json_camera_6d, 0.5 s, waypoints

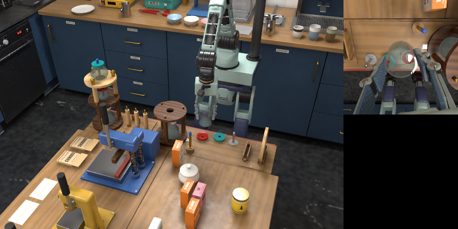R 153 1 1609, 3 80 60, -99 -3 10, 56. Base. Camera 1172, -3 -80 -60
{"arm": {"position": [0.153, 0.001, 1.609], "rotation": [-0.098, 0.596, -0.797, -0.995, -0.031, 0.100], "gripper": 0.056}, "base": [0.000, 0.000, 0.000]}

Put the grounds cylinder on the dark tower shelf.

{"arm": {"position": [0.026, -0.073, 1.639], "rotation": [-0.098, 0.600, -0.794, -0.995, -0.034, 0.097], "gripper": 0.050}, "base": [0.000, 0.000, 0.000]}
